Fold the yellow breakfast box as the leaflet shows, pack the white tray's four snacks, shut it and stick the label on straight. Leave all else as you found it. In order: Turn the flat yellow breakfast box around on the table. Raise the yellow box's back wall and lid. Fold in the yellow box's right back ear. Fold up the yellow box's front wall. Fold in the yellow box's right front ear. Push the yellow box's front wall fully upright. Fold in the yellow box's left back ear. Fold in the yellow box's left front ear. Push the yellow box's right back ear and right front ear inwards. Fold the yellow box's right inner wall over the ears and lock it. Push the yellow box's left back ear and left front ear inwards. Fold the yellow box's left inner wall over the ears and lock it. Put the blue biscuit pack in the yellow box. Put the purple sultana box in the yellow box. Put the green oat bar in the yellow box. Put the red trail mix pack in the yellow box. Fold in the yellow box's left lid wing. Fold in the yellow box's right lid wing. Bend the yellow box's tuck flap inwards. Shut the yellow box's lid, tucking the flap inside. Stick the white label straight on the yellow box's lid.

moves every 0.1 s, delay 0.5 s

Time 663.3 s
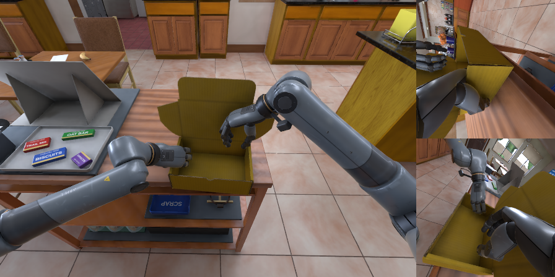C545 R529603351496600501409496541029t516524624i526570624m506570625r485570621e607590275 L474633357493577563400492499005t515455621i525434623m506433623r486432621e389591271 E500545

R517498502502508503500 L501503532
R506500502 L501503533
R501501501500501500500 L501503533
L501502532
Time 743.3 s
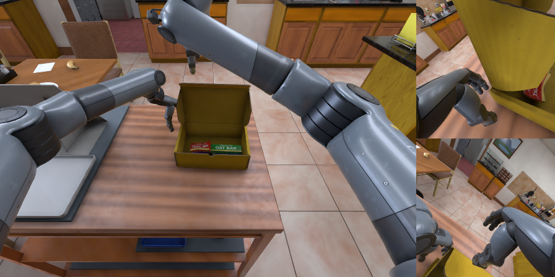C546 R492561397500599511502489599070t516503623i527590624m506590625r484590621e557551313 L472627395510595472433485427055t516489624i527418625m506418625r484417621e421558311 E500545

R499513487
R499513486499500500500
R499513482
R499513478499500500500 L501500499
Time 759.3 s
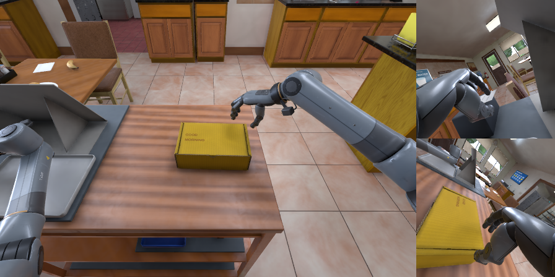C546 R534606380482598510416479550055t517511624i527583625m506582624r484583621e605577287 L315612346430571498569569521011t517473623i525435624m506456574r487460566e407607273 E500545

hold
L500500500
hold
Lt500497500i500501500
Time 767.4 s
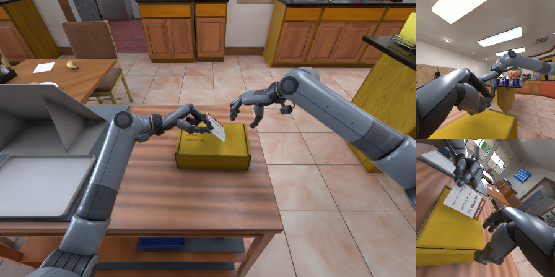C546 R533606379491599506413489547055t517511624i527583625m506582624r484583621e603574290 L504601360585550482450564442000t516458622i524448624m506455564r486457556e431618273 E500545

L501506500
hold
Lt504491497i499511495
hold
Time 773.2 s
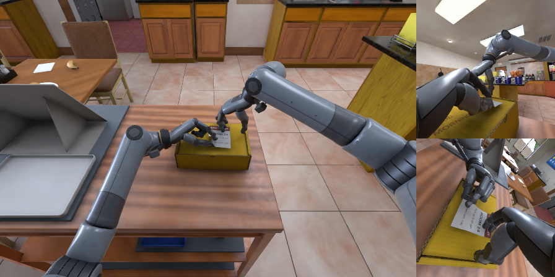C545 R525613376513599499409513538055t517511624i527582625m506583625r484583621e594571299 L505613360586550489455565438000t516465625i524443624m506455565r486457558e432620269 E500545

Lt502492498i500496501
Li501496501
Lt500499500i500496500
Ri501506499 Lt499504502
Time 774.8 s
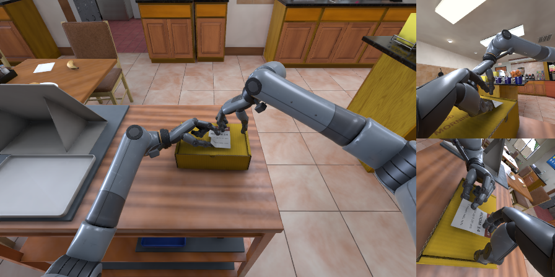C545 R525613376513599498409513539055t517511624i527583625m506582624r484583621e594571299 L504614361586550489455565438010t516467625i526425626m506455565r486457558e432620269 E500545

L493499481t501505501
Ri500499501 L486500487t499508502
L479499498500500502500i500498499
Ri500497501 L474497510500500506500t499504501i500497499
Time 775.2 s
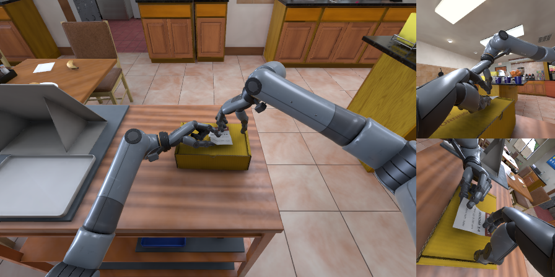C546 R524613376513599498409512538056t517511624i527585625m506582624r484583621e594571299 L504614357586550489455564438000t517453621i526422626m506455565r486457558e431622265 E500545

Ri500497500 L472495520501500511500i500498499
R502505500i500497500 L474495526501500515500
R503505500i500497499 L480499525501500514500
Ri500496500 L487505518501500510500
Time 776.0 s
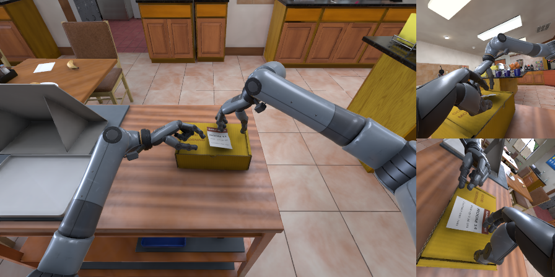C545 R525613376513599499409512539056t517511624i527585625m506582624r484583621e594571299 L490612356578562490446558439008t518462623i527420625m506455565r486457558e421619265 E500545

Ri500496500
hold
hold
hold
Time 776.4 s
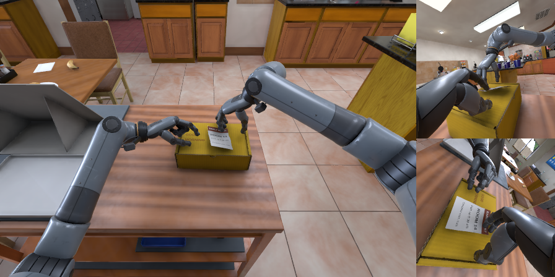C546 R525613376513599499409512539055t517511624i527584625m506582624r484583621e594571299 L486616361572569491441554440007t518461623i527420625m506455565r486457558e419616269 E500545

hold
L501500500
Ri500499500
hold
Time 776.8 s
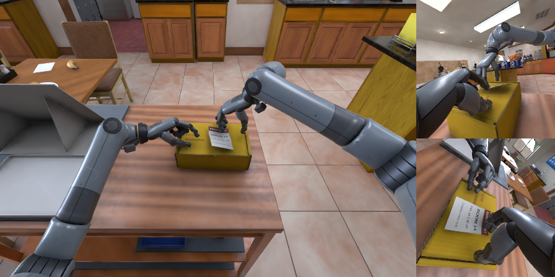C546 R525613376513599499409512539055t517511624i527582625m506582624r484583621e594571299 L486616361572569491441554440007t518461623i527420625m506455565r486457558e419616269 E500545

hold
Ri500501500 L505500499500499497500
L510499498499498494500
L517497496499496489500
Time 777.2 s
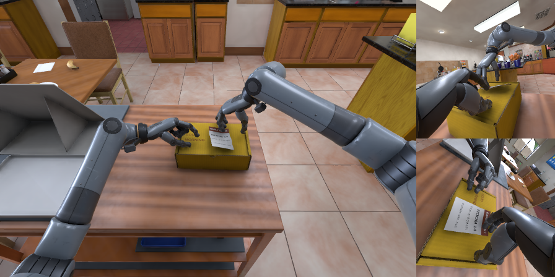C546 R525613376513599499409513539054t517511624i527581625m506582624r484583621e594571299 L486616361572569491441554440007t518461623i527420625m506455565r486457558e419616269 E500545

Ri500502501 L522496495499495486500
L522497496499495487500
Ri500503501 L521498497499497490500
L519500498499498494500
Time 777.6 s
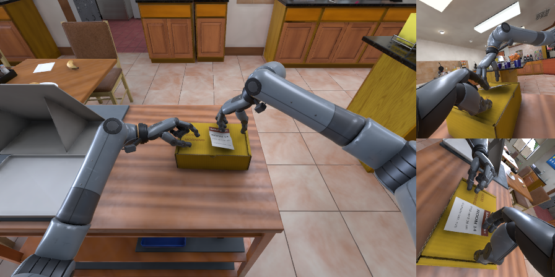C546 R525613376513599499409513539054t517511624i527580624m506582624r484583621e594571299 L487616361573568491442555440007t518461623i527420625m506455565r486457558e420617268 E500545

L517500499
Ri500503500 L516500499
Ri500504500 L515500499
L512500500
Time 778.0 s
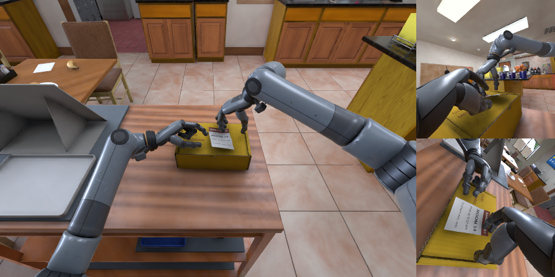C545 R525613376513599499409513539054t517511624i527581625m506582624r484583621e594571299 L495614359584554495456562435007t518461623i527420625m506455565r486457558e426621263 E500545

L509500500
hold
Ri500504500
hold
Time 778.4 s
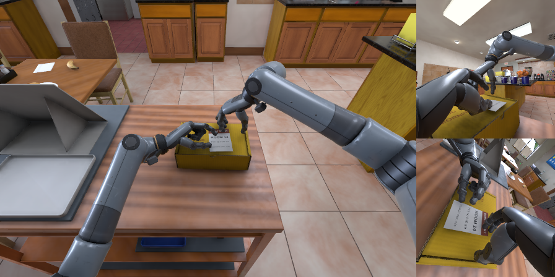C545 R525613376513599499409513539054t517511624i527581625m506582624r484583621e594571299 L503614358587549496461564434007t518461623i527420625m506455565r486457558e431623262 E500545

Ri500505500
hold
hold
hold
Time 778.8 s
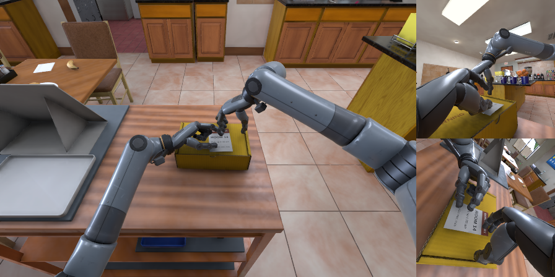C545 R525613376513599499409513539054t517511624i527581625m506582624r484583621e594571299 L507613357587550496461564434007t518461623i527420625m506455565r486457558e432623262 E500545

Ri501505500 L499501501
hold
Ri501506500
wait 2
L500503501
L499505502500501500500
L499507502500502500500
L498507502500503500500
L497505502500504500500
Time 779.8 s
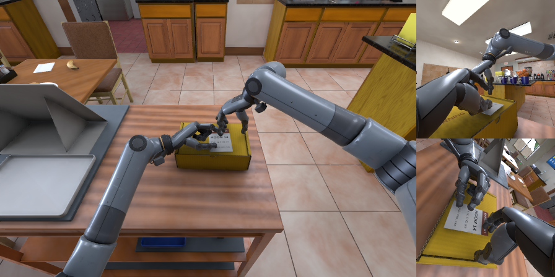C545 R525613376513599498409513539055t517511624i527582624m506582624r484583621e594571299 L506614357587550496461564434007t518461623i527420625m506455565r486457558e432623262 E500545

Ri501506501 L496502503500505500500
L497501503500504500500
L498501503500503500500
L499501502500502500500t500500499
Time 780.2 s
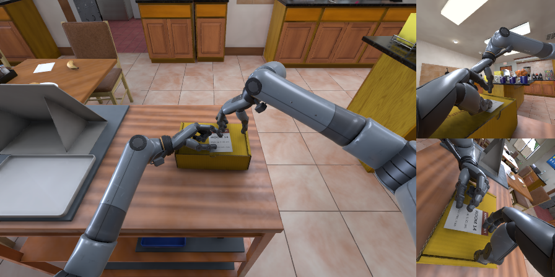C545 R525613376513599498409513539055t517511624i527582624m506582624r484583621e594571299 L506616358587550495459564435007t518461623i527420625m506455565r486457558e432623262 E500545

Ri501507500 Lt500501500
hold
hold
R499505500
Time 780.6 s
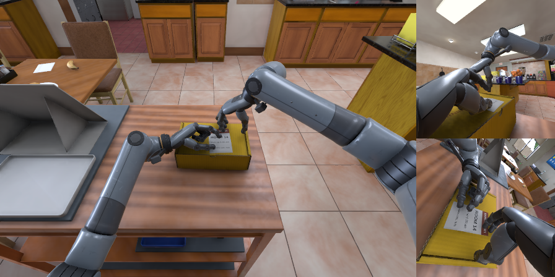C545 R525613376513599499409513539055t517511624i527582625m506582624r484583621e594571299 L505616358586549490456564438006t518460623i527420625m506455565r486457558e432622266 E500545

Ri501507499 L500502501
L500503501
L499503501t499500500
L499503501500501500500t499501500
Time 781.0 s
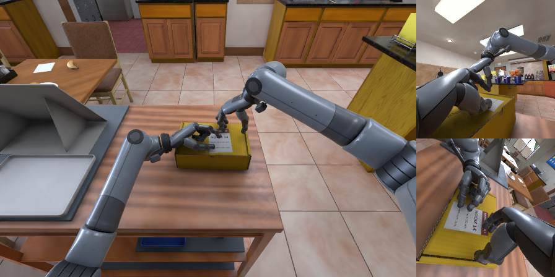C545 R525613376513599499409513539055t517511624i527582625m506582624r484583621e594571299 L505616359586549489455564438006t518460623i527420625m506455565r486457558e432621267 E500545

L499502502500502500500t499502501
L498501503500504500500t498504501
L497502504500505500500t498506502
L497502503500505500500t498507502
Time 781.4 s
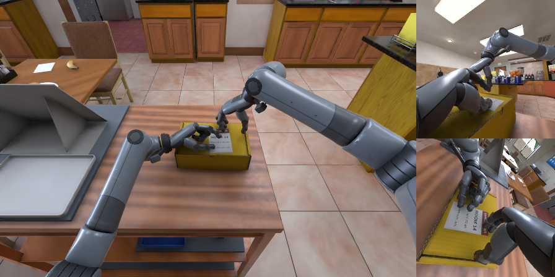C545 R525613376513599499409513539055t517511624i527582624m506582624r484583621e594571299 L505617359586549489455564438005t519459622i527420625m506455565r486457558e432621267 E500545

L497502503t497508502
Ri501506501 L498502502500502501500t497509502
Lt497509502
hold
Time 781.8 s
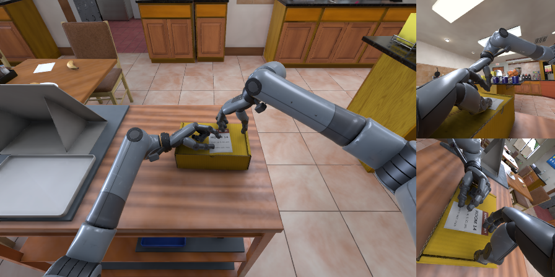C545 R525613376513599499409513539055t517511624i527583624m506582624r484583621e594571299 L504617359586549484452565441004t519458622i527420625m506455565r486457558e431620270 E500545

hold
L494500501
L488497501t497507501
L479494501500500504500t498505501
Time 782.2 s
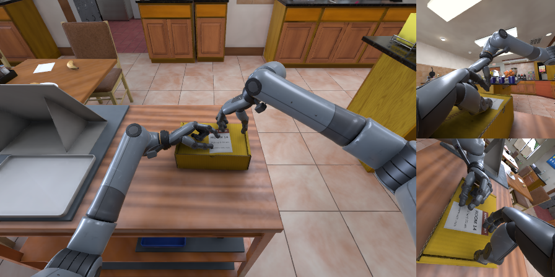C545 R525613376513599499409513539055t517511624i527583625m506582624r484583621e594571299 L503617360585550481450565443006t519460623i527420625m506455565r486457558e431619272 E500545

L471492502501500509500t499500500
L467493502503500514500t501496499
R500505500 L468497501504500516500
R501505498499500499500 L479505501502500512500t501497500
R502505495 L490511501501500506500t500498500
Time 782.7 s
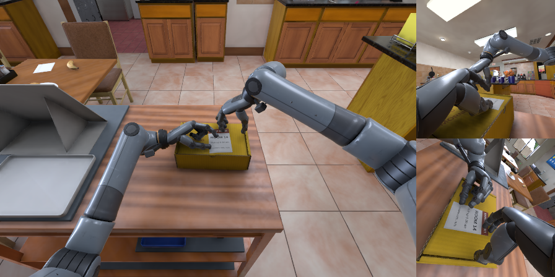C545 R525613376513599499409513539055t517511624i527582625m506582624r484583621e594571299 L500616360584551481449564443011t517465624i527420625m506455565r486457558e428618272 E500545

R497505493498500499500i501506499 L497511501
R491505492 L500507500
R483505493 Lt499501500
R478504496i500503500 L501504501t499503500
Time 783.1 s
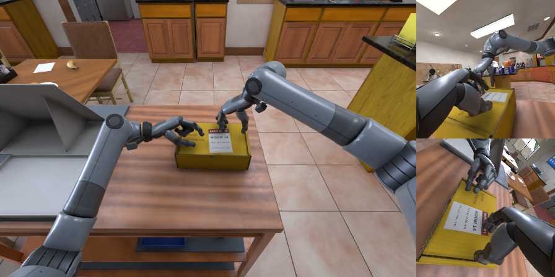C545 R525613376513599499409513539055t517511624i527582625m506582624r484583621e594571299 L487614360573567484437555445009t518463623i527420625m506455565r486457558e419615273 E500545

R477504496 Lt498505501
R480504494499500499500i500503501 L501503501t498508502
R486504487 Lt497510503
R494504481i500502501 Lt497511503
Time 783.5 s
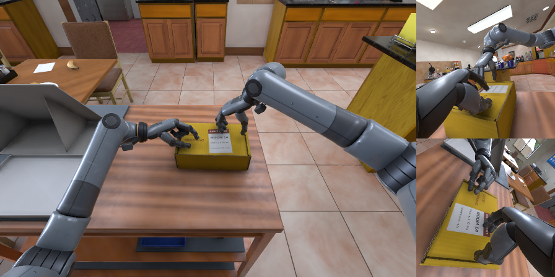C545 R524613374513599497409513539056t517511624i527585624m506582624r484583621e594572299 L485617360570569485435554446004t519458622i527420625m506455565r486457558e419615272 E500545

R503505481i500501500 Lt496511503
R510505485i500499500 Lt496511503
R518505491i500498500
R523504496i500496500 Lt497511503
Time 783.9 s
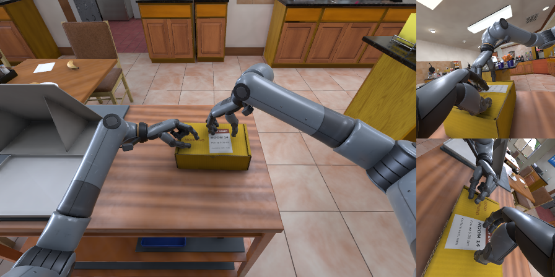C545 R515613372513599497409514539056t517511624i527584624m506582624r484583621e591572301 L485617360570569485435554446003t520457622i527420625m506455565r486457558e419615272 E500545

R526504499i499494500
R525504498i499493500 Lt497511503
R518504492i499493500 Lt497512503
R511504486
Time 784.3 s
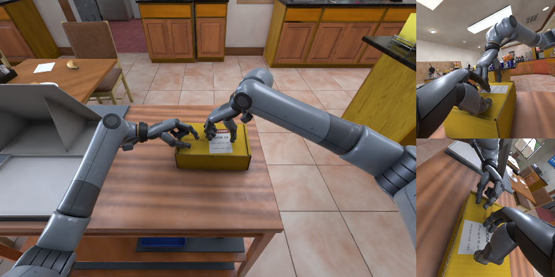C545 R516613365513599497409513539058t517511624i527588625m506582624r484583621e597573296 L485617360571569485436554446005t519458622i527420625m506455565r486457558e419615272 E500545

R504504482i500496500
R498504482
R489503487 Lt496513503
R481503493m500501501e493499507
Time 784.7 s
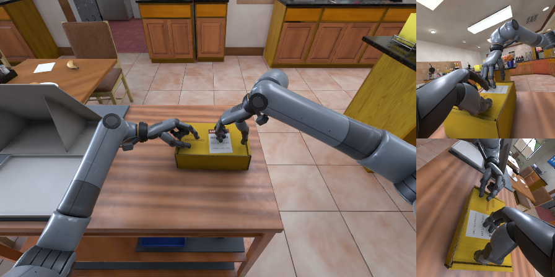C545 R525613363513599497409513539056t517511624i527584625m506582624r484583621e603573292 L485617360571569485436554446005t520459622i527420625m506455565r486457558e419615272 E500545

R476503497i500502500
R476502498i500504500
R480503499
R486503500i500504500m500503501 Lt497512503
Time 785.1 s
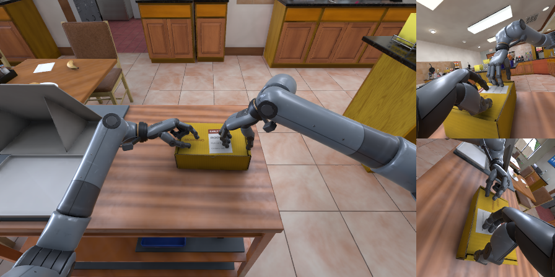C545 R526613356513599497409513539053t517511624i526579625m506582624r484583621e605573289 L485617360571569485436554446005t520459622i527420625m506455565r486457558e419615272 E500545

R492503500i500504500
Ri500505501m500504501 Lt497511502
hold
Rm500504501 Lt497510502
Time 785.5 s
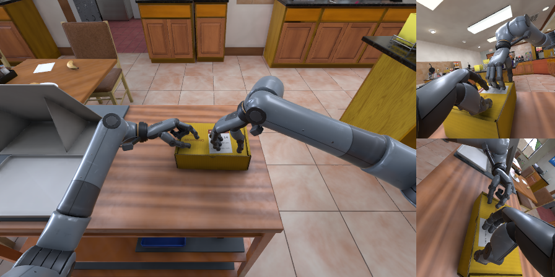C545 R516614355514599497409514539053t517511624i527579624m506581624r484583621e600574293 L485617360571569485436554446005t519459623i527420625m506455565r486457558e419615272 E500545

R500502500t500498500i501507500m500506501r500502500 L500504500t497522501i499508500m500502508r500503507
R499497500t500492500i501514499m500512500r499507500 L500498500t497532501i500503501
R500489500t500488500i502519498m500519499r499512500 L499490500t497541500i500496501m500501508r500502507
R506478500i501511499 L494480498t497543498i501492500m500499504
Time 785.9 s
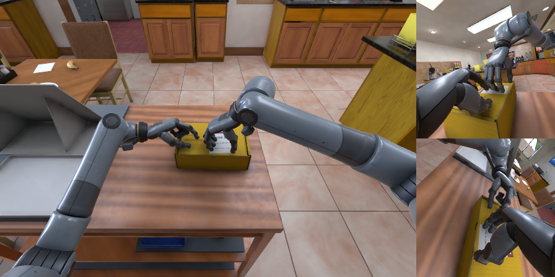C545 R513613355514599497409514539054t517511624i527581625m506582625r484583621e599574294 L485617360571569485435554446005t519459622i527420625m506455565r486457558e419615273 E500545

R514472498i500502500m500504499 L488471496t497537496
R526473496i500497501m500497500 L479466493
R537476495i500497501 L473465491t500494501r500500501
R543478494m500497501 L470468490t500484504
R544478493i500499500 L472471492t501483504
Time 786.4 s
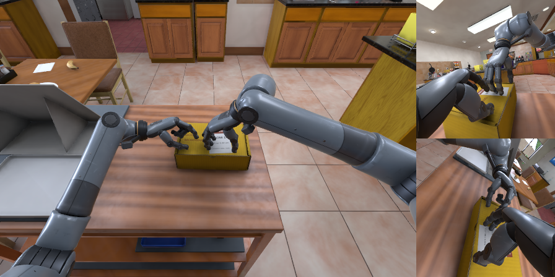C546 R514610354514599497409514539077t517502624i528597624m506596625r483592621e600572294 L485613360571569484435554446027t519482623i527420626m506457573r487460565e418614272 E500545

R543478494m500499500 L480480494t501489502
R540480495 L489489497
R533484496 L496496499
R523489497 L499499500
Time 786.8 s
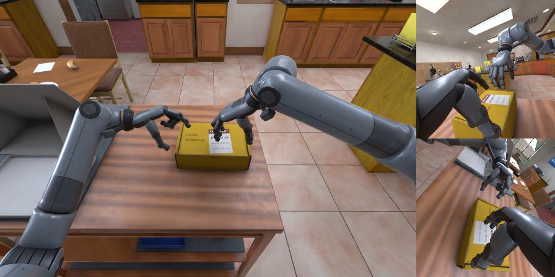C546 R526599352514599497409514539081t517499624i528596625m506596624r483595621e609566287 L475599357570569485436553445054t516506621i527416625m506456575r487460567e411611272 E500545

R511494499
hold
R500500500
hold
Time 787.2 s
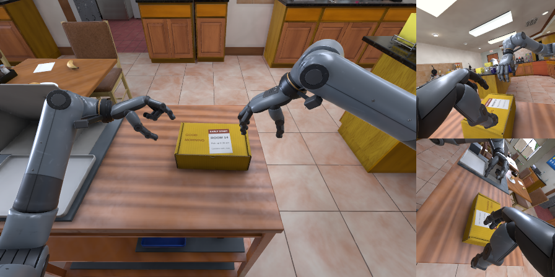C546 R544590349514599497409514539080t517499624i528595625m506595625r483595621e617560277 L468592355571569485436554445039t517492624i527416625m506456575r487460567e409609272 E500545

hold
R500500500
L500500499
L500500499
